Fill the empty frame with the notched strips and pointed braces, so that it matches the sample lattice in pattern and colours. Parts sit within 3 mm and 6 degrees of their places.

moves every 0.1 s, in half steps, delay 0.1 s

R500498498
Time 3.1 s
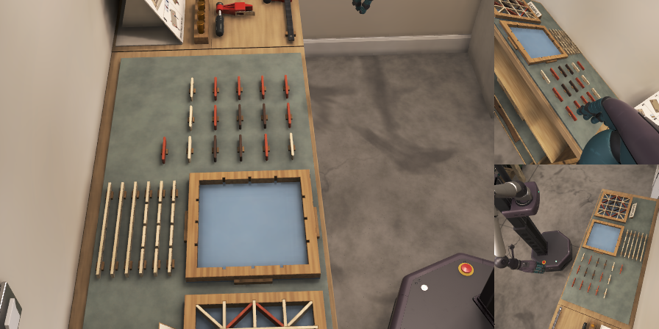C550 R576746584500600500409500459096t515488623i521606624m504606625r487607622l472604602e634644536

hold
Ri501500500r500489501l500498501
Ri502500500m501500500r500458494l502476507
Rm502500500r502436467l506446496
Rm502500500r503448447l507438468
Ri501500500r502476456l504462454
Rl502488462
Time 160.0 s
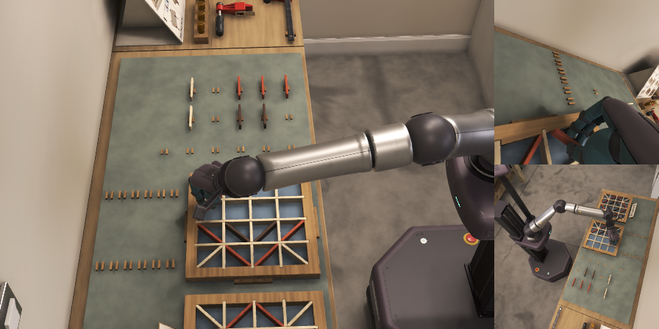C550 R473798474505599511427496569001t514539624i523555625m505555625r490543556l478542551e580737466

R500512500
R500508500497500504500
R498504498493500507500
R500500498490500508500
R504498499490500510500
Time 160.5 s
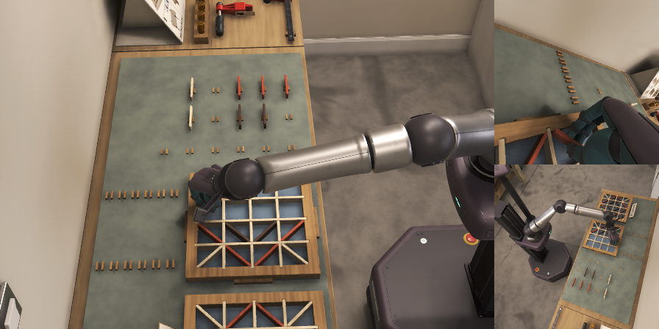C550 R473800474503600508427497568001t514539624i523555625m505555625r490543556l478542551e581736465

R506500499492500509500
R506502501495500507500
R504504503
R501506504498500502500
R501510504
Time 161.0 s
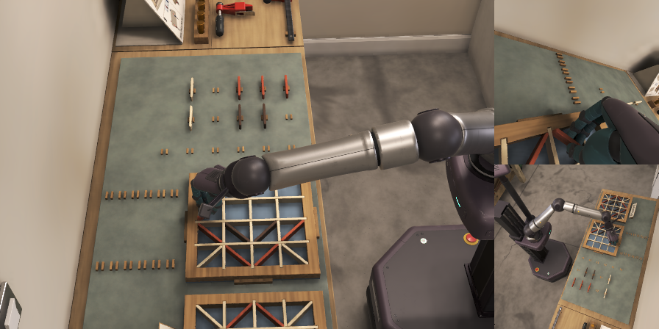C550 R473801473499600504427496568001t514539624i523555625m505555625r490543556l478542551e583734465

R503512505
R503512505
R504510503
hold
hold
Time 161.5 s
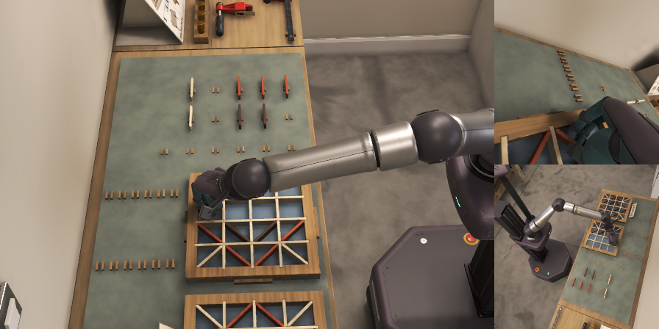C550 R473804474499600504427496568001t514539624i523555625m505555625r490543556l478542551e583735465

R502500502
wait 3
R502498502t501511496i499494498m500494498
Rt500504499i500498499m500498499
Rt500499500i500501500m500501500
R502496502t500497500i500503500m500503500
R504492503t500496500i500504500m500505500
R504484503m500504500
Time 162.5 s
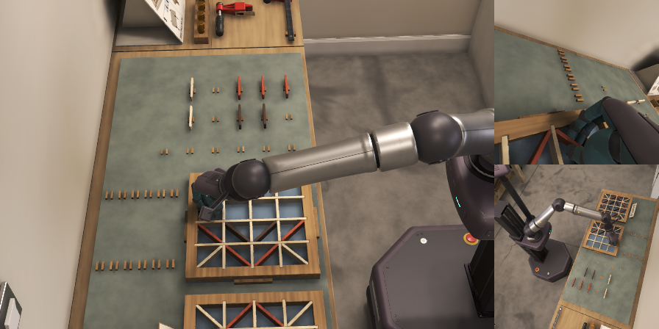C550 R473803474499600504427496568006t514536624i523557625m506556625r490543556l478542551e583735465

R504474503
R503466505i500501500r500499502l500499501
R506462522500494500500t501499500i500501500r500498506l501498505
R510464543500488500500r500499505l500498504
R516470572498480500500m501501500r500499503l501498504
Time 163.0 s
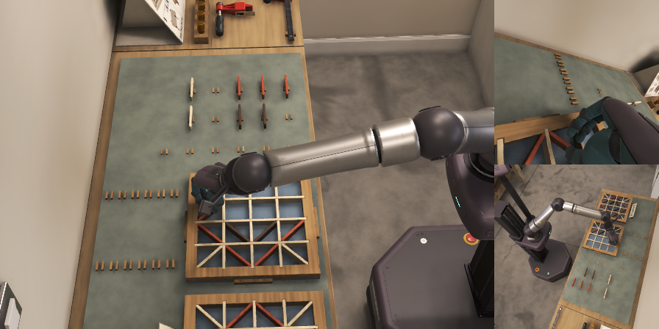C550 R474798476499600504426496567011t514534624i524560625m506560625r490541559l478540554e585730467

R520480596498474500500r500500502l501499504
R524488615498466500500r500500502l501500504
R528494626500462502500r500500502
R530496630500462502500r500500502l500500502
R532498630500462502500r500500502
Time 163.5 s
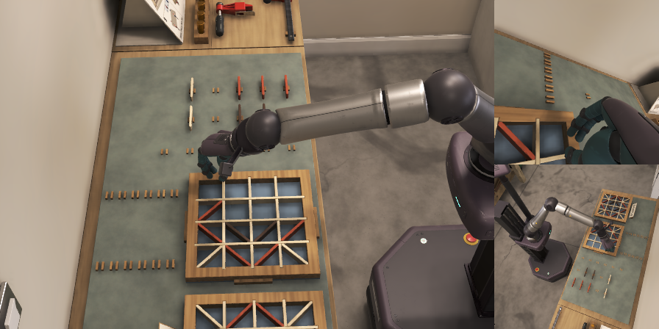C550 R478794498498600503412497548012t515533624i524560625m507561625r490541563l479539559e590715483

R530498630498462500500r500500502
R529498632498462500500
R529498634498462500500r500499501
R529498632500462502500
R528500626500462502500
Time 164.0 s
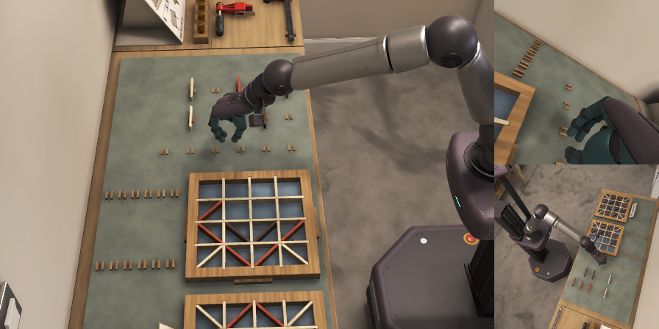C550 R485795527498600501402497521012t515533624i524560625m507561625r490541566l479539560e594707511

R526500617500466502500
R522504596500472500500
R516506572500478500500
R510504541
hold
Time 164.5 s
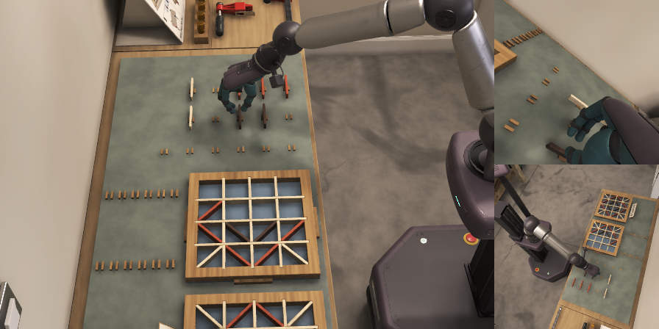C550 R489795548497600500400497499012t515533624i524560625m507561625r490540566l479539560e596709531

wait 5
R502500498
hold
hold
hold
R502512498
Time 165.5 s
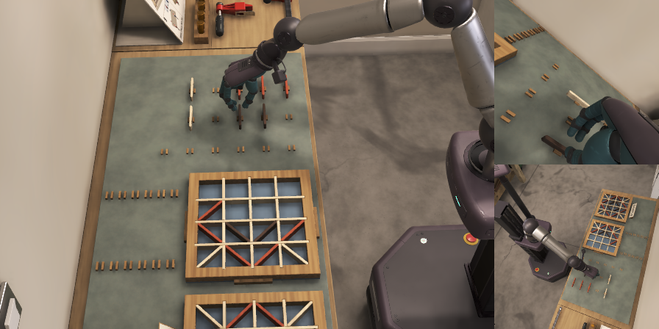C550 R490796549497600500400497498012t515533624i524560625m507561625r490540566l479539560e596709531

R502526498
R502538498
R502538500498498502500
R502530500
R502522500t500505500i500496500m500496500
